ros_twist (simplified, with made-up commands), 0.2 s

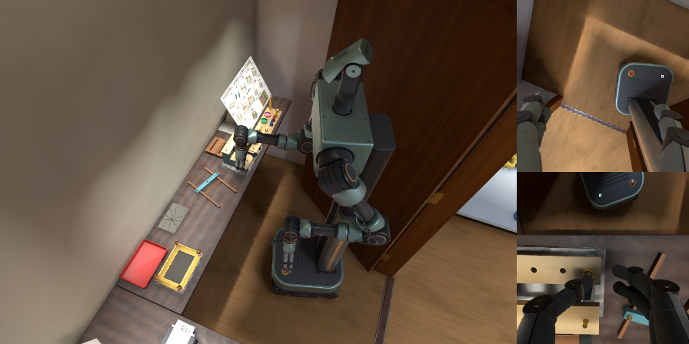R 433 -194 95, 0 0 -100, 27 96 0, 24, tips 0 -21 145, 12 20 147, -12 20 146. L 187 282 73, 0 9 -100, 3 -100 -9, 126, tips 0 75 145, 12 -74 147, -12 -74 147. Base. Camera 292 873 1513, 3 -59 -81, -100 -7 1

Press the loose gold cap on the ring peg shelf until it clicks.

right_twist: {linear: {x: -0.001, y: -0.006, z: -0.019}, angular: {x: 0.00, y: 0.00, z: 0.00}}
right_gripper: {position: 0.025}
right_thumb: {thumb_x: 0.000, thumb_y: 0.000, thumb_z: 0.000}
right_index: {index_x: 0.000, index_y: 0.000, index_z: 0.000}
right_middle: {middle_x: 0.000, middle_y: 0.000, middle_z: 0.000}
left_twist: {linear: {x: 0.000, y: 0.000, z: 0.000}, angular: {x: 0.00, y: 0.00, z: 0.00}}
left_gripper: {position: 0.126}
left_thumb: {thumb_x: 0.000, thumb_y: 0.000, thumb_z: 0.000}
left_index: {index_x: 0.000, index_y: 0.000, index_z: 0.000}
left_middle: {middle_x: 0.000, middle_y: 0.000, middle_z: 0.000}
cmd_vel: {linear: {x: 0.000, y: 0.000}, angular: {z: 0.00}}
